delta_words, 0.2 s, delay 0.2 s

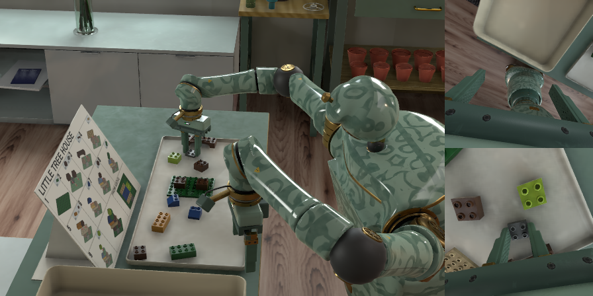R -88 1189 1947, 0 100 -1, -89 0 45, 30. L 48 943 1171, 0 100 0, -18 0 98, 110. Base. Camera 2002, 0 52 86, 100 -1 0

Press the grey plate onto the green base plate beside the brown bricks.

R right 2 up 39 near 48 ccw 8 close 30 L right 0 B500500500
